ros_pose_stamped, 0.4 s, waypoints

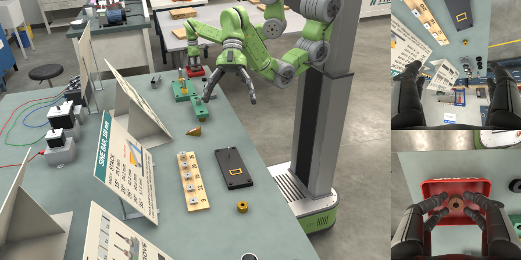R 415 -481 26, 0 0 -100, 9 100 0, 28, tips 18 -22 146, 18 22 146, -18 23 147, -18 -22 147. L 535 435 285, 30 57 -77, -88 47 0, 126, tips 18 74 147, 18 -74 147, -18 -74 147, -18 74 147. Base. Camera 830 1263 737, -18 -82 -54, -96 26 -8
right_pose: {position: {x: 0.4151, y: -0.4805, z: 0.0261}, orientation: {x: 0.047, y: 0.999, z: 0.001, w: 0.000}}
right_gripper: {position: 0.0278}
right_thumb: {thumb_x: 0.0181, thumb_y: -0.0220, thumb_z: 0.1462}
right_index: {index_x: 0.0184, index_y: 0.0218, index_z: 0.1465}
right_middle: {middle_x: -0.0184, middle_y: 0.0232, middle_z: 0.1467}
right_ring: {ring_x: -0.0184, ring_y: -0.0224, ring_z: 0.1469}
left_pose: {position: {x: 0.5346, y: 0.4350, z: 0.2852}, orientation: {x: -0.484, y: 0.806, z: 0.175, w: 0.294}}
left_gripper: {position: 0.1261}
left_thumb: {thumb_x: 0.0184, thumb_y: 0.0740, thumb_z: 0.1466}
left_index: {index_x: 0.0184, index_y: -0.0741, index_z: 0.1465}
left_middle: {middle_x: -0.0184, middle_y: -0.0741, middle_z: 0.1465}
left_ring: {ring_x: -0.0184, ring_y: 0.0741, ring_z: 0.1465}
base: {forward: 0.0000, left: 0.0000, turn_left: 0.000}

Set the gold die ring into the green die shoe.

right_pose: {position: {x: 0.4154, y: -0.4806, z: 0.0324}, orientation: {x: 0.047, y: 0.999, z: 0.001, w: 0.000}}
right_gripper: {position: 0.0280}
right_thumb: {thumb_x: 0.0180, thumb_y: -0.0220, thumb_z: 0.1462}
right_index: {index_x: 0.0184, index_y: 0.0216, index_z: 0.1467}
right_middle: {middle_x: -0.0184, middle_y: 0.0212, middle_z: 0.1470}
right_ring: {ring_x: -0.0184, ring_y: -0.0214, ring_z: 0.1471}
left_pose: {position: {x: 0.5348, y: 0.4355, z: 0.2849}, orientation: {x: -0.484, y: 0.806, z: 0.175, w: 0.294}}
base: {forward: -0.0003, left: 0.0001, turn_left: 0.000}
